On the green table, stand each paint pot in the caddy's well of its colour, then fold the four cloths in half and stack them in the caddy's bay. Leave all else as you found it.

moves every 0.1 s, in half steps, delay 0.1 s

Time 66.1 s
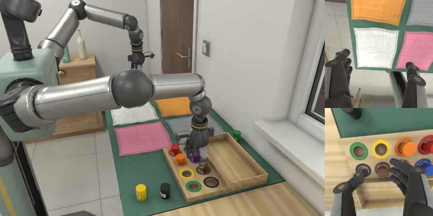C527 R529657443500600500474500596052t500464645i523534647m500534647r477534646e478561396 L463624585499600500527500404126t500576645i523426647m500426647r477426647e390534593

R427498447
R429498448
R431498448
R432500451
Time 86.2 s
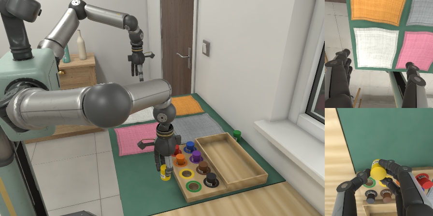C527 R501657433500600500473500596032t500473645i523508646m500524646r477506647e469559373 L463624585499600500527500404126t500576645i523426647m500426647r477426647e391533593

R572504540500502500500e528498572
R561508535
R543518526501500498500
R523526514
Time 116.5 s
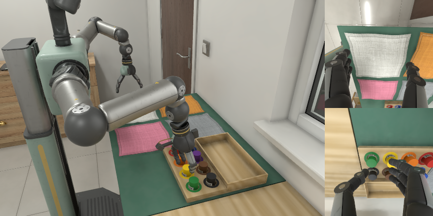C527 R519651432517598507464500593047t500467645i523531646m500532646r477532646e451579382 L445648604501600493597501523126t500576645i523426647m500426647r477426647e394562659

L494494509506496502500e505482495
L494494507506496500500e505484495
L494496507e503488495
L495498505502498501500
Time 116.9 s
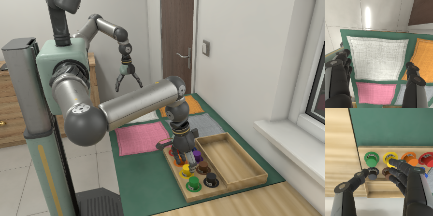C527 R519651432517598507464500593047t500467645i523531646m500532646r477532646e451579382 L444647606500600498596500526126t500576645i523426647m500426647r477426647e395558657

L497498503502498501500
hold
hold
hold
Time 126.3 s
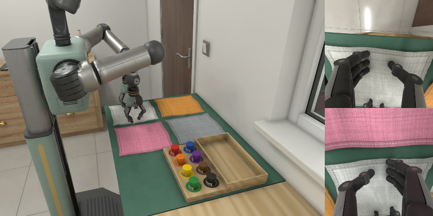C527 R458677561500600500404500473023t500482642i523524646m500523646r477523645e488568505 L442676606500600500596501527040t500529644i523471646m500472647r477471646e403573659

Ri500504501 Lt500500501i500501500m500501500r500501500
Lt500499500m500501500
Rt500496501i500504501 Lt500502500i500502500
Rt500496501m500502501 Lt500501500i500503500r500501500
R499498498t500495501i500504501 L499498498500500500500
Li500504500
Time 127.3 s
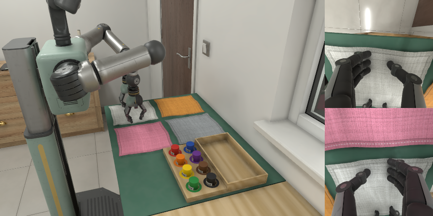C527 R458676562500600500404500473041t500470645i523528647m500528647r477527646e488568505 L442676606499600500596501527038t500528645i523474646m500473647r477473646e404573659

R499504498 L499502498
Rt500503500i500498500m500498500r500498500 L501504498r500499500
Lt500495499i500503500m500503500r500502500
Rt500510498i500494499m500495499r500495499 Lt500489497i500506499m500506499r500505499
Rt500516495i500491498m500491498r500493498 Lt500485495i500508498m500508498r500508498
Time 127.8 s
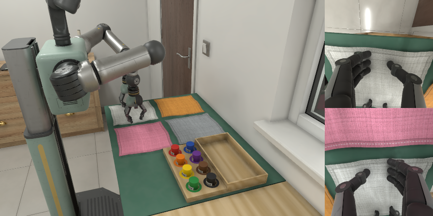C527 R458676562500600500404500473040t500470645i523528647m500527647r477526646e488568505 L442676606499600500596501527037t500528645i523474646m500473646r477473646e404573658

Rt500517495i500490498m500491498r500493498 Lt500486496i500509498m500509498r500508498
Rt500513496i500489498m500492498r500493499 Li500508498m500508498r500506499
Rt500507499 Lt500495499i500506499m500507499r500504500
Rt500492504i500503501m500503502r500504502 Lt500509504i500497502m500498501r500496502
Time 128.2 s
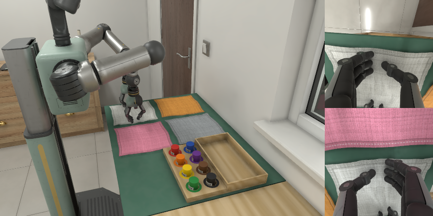C527 R458677561499600499404499473016t500485641i523522646m500519645r477519645e488568505 L442677606499600500596501527017t500514641i523481645m500479645r477481644e404573658

Ri500501501m500504502r500504502 Li500496502m500500502r500497502
Ri500502502 Li500496502m500499502
Lt500505502i500496502m500500502r500497502
Rt500495502m500502501r500503501 L497502497
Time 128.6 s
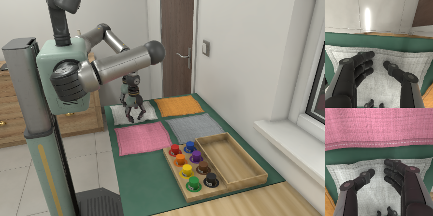C527 R458677562499600500404499473021t500481644i523520646m500520646r477519646e488568505 L442676606499600500596501527024t500521644i523481646m500479646r477480646e404573658

Rt500495502m500502501 Lt500502501
Rt500495502 Li500497501r500497501
Rt500494502r500502501
R501500498i500503502 L499500498i500496501
R501496498t500493502 L499498498t500502501
R501494498 L499494498t500501500r500497501
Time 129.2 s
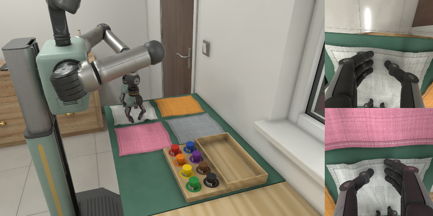C527 R458676562500600500404499473026t500477645i523521647m500521647r477522647e488568505 L443676606499600500596501527026t500523645i523478647m500479647r477479647e404573659

R499492498499500502500t500495501r500500499 L497492497
R499490498t500501500i500501500m500499500 L497492497500500500500i500501500r500501500
Rt500503499i500499499r500499500 L499494498m500500499
Li500502499r500502499
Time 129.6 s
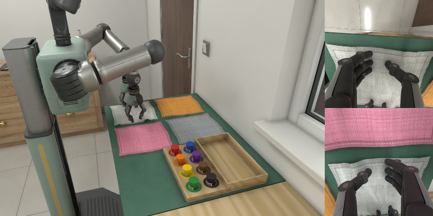C527 R458675562499600499404499473029t500474646i523522648m500521647r477522646e488567505 L442675606499600500596501527027t500523645i523477647m500479647r477477647e403573659

Ri500499499
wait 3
Rt500499500i500501500m500502500r500501500 Lt500502500i500498500m500498500r500498500
Rt500496500i500505500m500505500r500505500 L501496498t500505500i500494500m500495500r500494500
Rt500492500i500508500m500509500r500508500 Lt500509500i500491500m500491500r500491500
Rt500490500i500511500m500511500r500511500 Lt500511500i500489500m500489500r500489500
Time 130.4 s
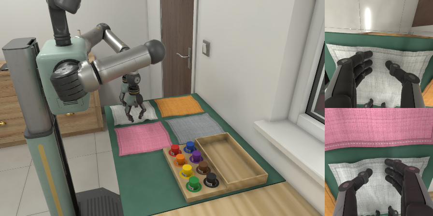C527 R458675562499600499404499473033t500474645i523525647m500525647r477525647e488567505 L443675606499600500596501527035t500527645i523474646m500475646r477475647e403572659

Rt500488500i500512500m500512500r500512500 Lt500512500i500489500m500488500r500488500
Rt500488500i500512500m500512500r500512500 Lt500512500i500488500m500488500r500488500
Rt500487500i500512500m500512500r500512500 Lt500513500i500488500m500488500r500488500
Rt500487500i500512500m500512500r500512500 Lt500513500i500488500m500488500r500488500
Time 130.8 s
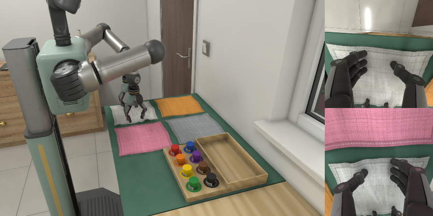C527 R458675562499600499404499473060t500461645i523538647m500538647r477538647e488567505 L443675606499600500596501527062t500540645i523461647m500461647r477461647e403572659

Rt500487500i500512500m500511500r500512500 Lt500512500i500489500m500489500r500489500
Rr500508499 Lm500493500
hold
hold
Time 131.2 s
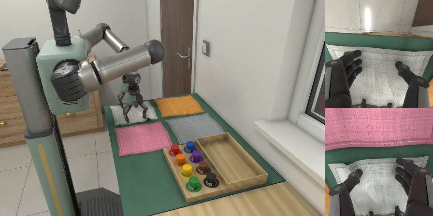C527 R458675562499600499404499473081t500450645i523550647m500549647r477549647e488567505 L443675606499600500596501527082t500551645i523451647m500451647r477451647e403572659

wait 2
R501498498
hold
L500498500
hold
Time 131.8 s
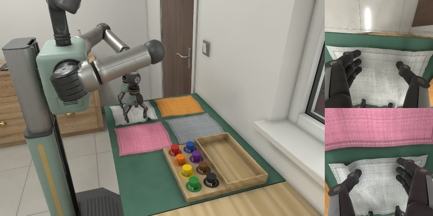C527 R458675562499600499404499473083t500449645i523550647m500549647r477550646e488567505 L443675606499600500596501527083t500551645i523450647m500451647r477450647e403572659

R501498498 L501496498499500502500
hold
hold
R499498498 L501498498
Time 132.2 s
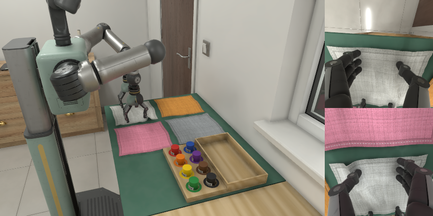C527 R459675562499600499404499473083t500449645i523550647m500549647r477550646e488567504 L443674607498600499596502527083t500551645i523450647m500451647r477450647e403572658

hold
hold
R501498498
R501498498502500501500 L501498498
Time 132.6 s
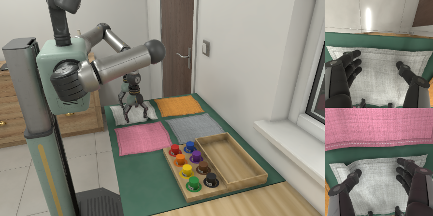C527 R459675562499600499404499473083t500449645i523550647m500549647r477550646e488567504 L443674607498600499596502527083t500551645i523450647m500451647r477450647e404572658

hold
R499498498
L499496498
R500498500
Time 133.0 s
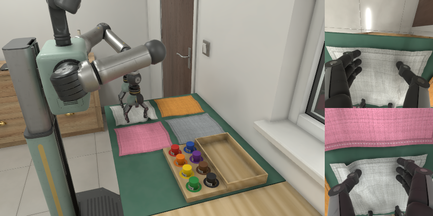C527 R459674562498600500404498473083t500449645i523550647m500549647r477550646e489567504 L443674607498600499596502527083t500551645i523450647m500451647r477450647e404572658

L501498498
R501498498 L501498498
hold
hold
R499498498 L501498498
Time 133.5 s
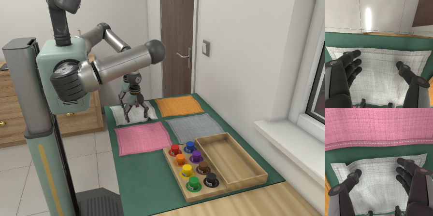C527 R459674562498600500404498473083t500449645i523550647m500549647r477550646e489567504 L444674607498600499596502527083t500551645i523450647m500451647r477450647e404572658

hold
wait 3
R499500498 L499500498
R499504498 L499504498
R499506498 L499504498
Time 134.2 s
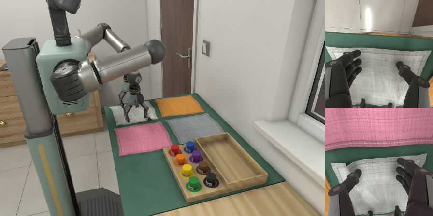C527 R459674562498600500404498473083t500449645i523550647m500549647r477550646e489567504 L444674607498600499596502527083t500551645i523450647m500451647r477450647e404572658

R499504498 L498504499
R501504498 L498504499
R500504500 L499504498
R498504499 L499504498
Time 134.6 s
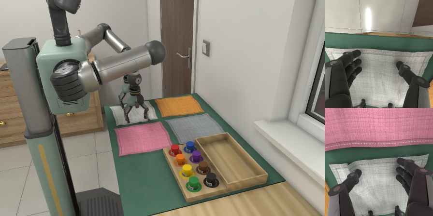C527 R459676562498600500404498473083t500448645i523550647m500549647r477550646e489568504 L444676607498600499596502527083t500551645i523450647m500451647r477450647e404573658

R499504498 L499504498502498501500
L499502498
hold
Rt500500499i500500499
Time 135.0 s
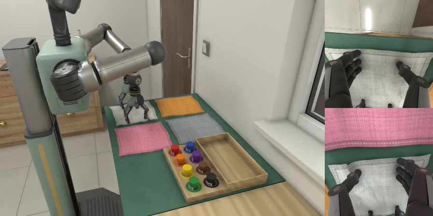C527 R459676562499600500404499473083t500448645i523550647m500549647r477550646e489568504 L444676607498600500596502527083t500552645i523450647m500450647r477450647e405573658

hold
Lm500499500
Rm500501500
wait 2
R497500497499502498500m500501499 L497502497500500500500
R495500497 L497502497500502500500t500500499
R493500496500502500500 L495502497
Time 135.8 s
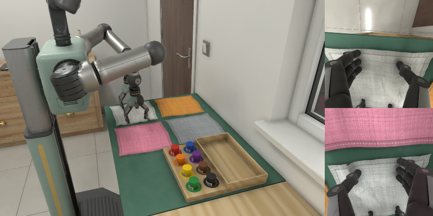C527 R459677562499600499403499474083t500448644i523550646m500549646r477550646e488568505 L444676607498600500596502527084t500552645i523450647m500450647r477450647e405573658

R491500495t500501501i500500501m500502500 L495502497500502500500
R491500495500502500500m500502500 L493502496
R491500495500502500500m500501500 L492500498501502498500t500500501m500498500
R491500495500502500500i500503500 L492500498
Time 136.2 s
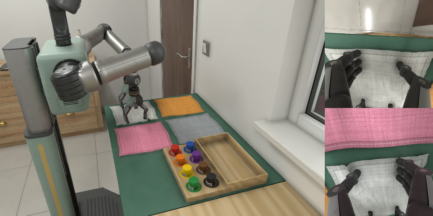C527 R458676562499600500403499475086t500447645i523547647m500550646r477550646e488568505 L443676607498600500597502525083t500552644i523451647m500451647r477451647e404573658

R489500495500502500500 L492502498500502500500r500498500
R491502495500502500500t500503500i500505500 L492502498
R490502497500502500500 L492502498500504500500m500497500r500497500
R490500497500504500500i500505500 L493502496t500499500
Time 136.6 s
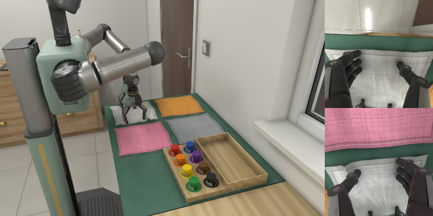C527 R457676561499600499403499476085t500447645i523548647m500550646r477550646e488569505 L443676607498600500597502524085t500553645i523451647m500450647r477451647e404573658

R489500495 L490502497
Ri500505500 Lt500498500r500497500
Li500498501
Ri500506499
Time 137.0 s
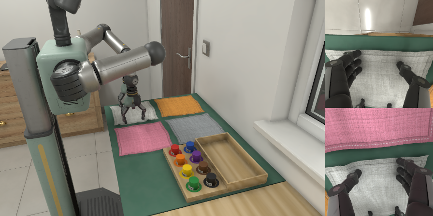C527 R456676561499600499402499478084t500449645i523549647m500550646r477550646e488569506 L442676607498600499597502523084t500552645i523451647m500450647r477451647e403573659

Li500497500r500496500
Li500496500
Ri500501500 Lm500501500r500499500
R498500499i500498500 Lt500498500i500495500r500501500
R498496499i500497500 L495498497r500502500
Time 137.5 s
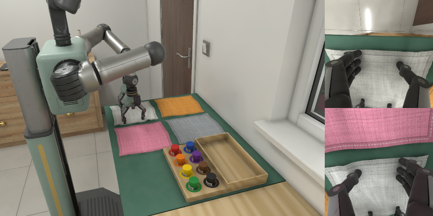C527 R455677561499600499402499478084t500449645i523554646m500550646r477550646e488569506 L442676607498600500597502523085t500552645i523452647m500449647r477448647e404573659

R498492499 L495494497
R501488498 L499488498t500499500i500496500
R502484499t500499500 L501484498t500501500i500500499
R508488500501496502500 L504488499502498501500i500502500
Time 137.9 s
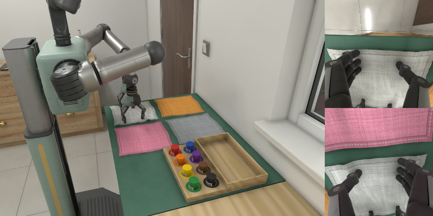C527 R455675561499600499402499478083t500450645i523551646m500550646r477550646e488568505 L442675607498600499597502523083t500551645i523447647m500450647r477450647e403573659

R514494502501494502500 L508494500502496499500
R518498503500494500500 L508498500501496498500i500502500
R514500504500496500500 L506500500500496500500
R506504502 L502502499
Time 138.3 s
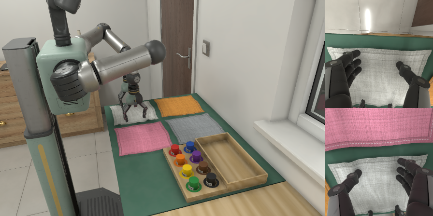C527 R458674562498600500403498474084t500449645i523551646m500550646r477550646e489567504 L443674607499600500597501525084t500551645i523449647m500450647r477450647e404572658

R502506499500498500500 L501504498
R501506498 L499506498
R499506498 L499506498
R499508498 L499506498
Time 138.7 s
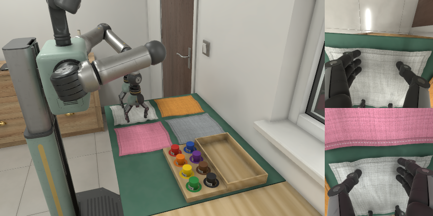C527 R459675562498600500404498473084t500449645i523551646m500550646r477550646e489568504 L444675607498600500596502526084t500551645i523450647m500450647r477450647e405573658

R499506498 L499506498
R499504498 L498506499
R499504498
L498504499
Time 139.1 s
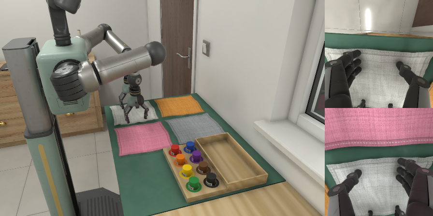C527 R459676562498600500404498473084t500449645i523551646m500550646r477550646e489569505 L444676607498600500596502526084t500551645i523450647m500449647r477449647e405573658

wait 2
Rt500501500i500498500m500498500r500499500
Rt500505501i500496501m500497501r500497501 Lt500494500i500504500m500504500r500504500
Rt500501500i500497500r500498500 Lt500488500i500507500m500507500r500507500
Rt500503500r500498500 Lt500483499i500509500m500509500r500509500
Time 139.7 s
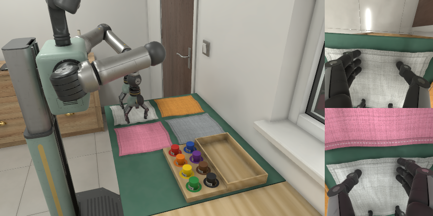C527 R459676562499600500404499473083t500449645i523550646m500549646r477549646e489569505 L444676607498600500596502526084t500551645i523450646m500450647r477450646e405573658

Rt500507500i500496500m500496500r500497500
Rt500510500i500495501m500495500r500496500 Lt500489499
Rt500515500i500492501m500492500r500493500 Lt500493500i500505500m500506500r500507500
Rt500516499i500492500m500492500r500493500 Lt500495500i500507500m500507500r500509500
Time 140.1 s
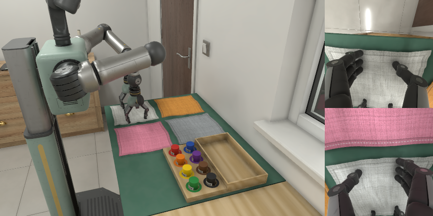C527 R459676562499600500404499473079t500450645i523547646m500547647r477546647e489569505 L444676607498600500597502526069t500541644i523456646m500455646r477453646e405573658

Rt500517499i500491500m500491500r500492500 Lt500496500i500506500r500508500
Ri500491499m500492499r500493499 Lt500500501i500502500m500503500r500504500
Rt500509499i500493499m500493499r500494499 Lt500504500i500499500m500499500r500501500
Ri500494500m500494500r500495500 Lt500505500i500498500r500499500
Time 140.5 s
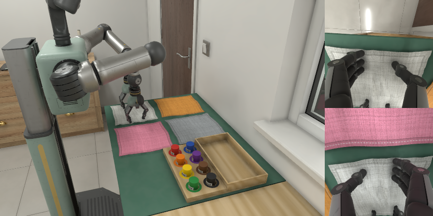C527 R459676562499600500404499473059t500463644i523539647m500539647r477537646e489569505 L444676607498600500597502526065t500540645i523458646m500458646r477457646e405573658

Rt500504500i500496500m500496500 Lt500506500i500497500m500498500
Rt500503500 Lt500507500
Rt500502500 Lt500507501r500500501
Lt500507501i500497501
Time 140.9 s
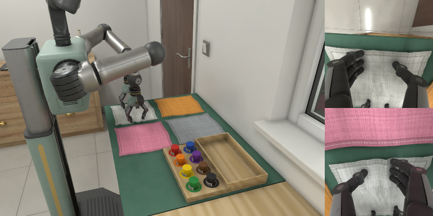C527 R460676562499600500404499473051t500464644i523535646m500533646r477533646e489569505 L444676607498600500597502526069t500543644i523457646m500457646r477456646e405573658

Lt500507501m500498501
Rt500501500 Lt500507500i500497500
Ri500499500m500501500r500501500 Lt500499500i500500499m500501500r500501500
Rt500497500i500503500m500504500r500505500 Lt500493500i500503500m500504500r500504500
Rt500494500i500506500m500508500r500508500 Lt500486499i500507500m500507500r500507500
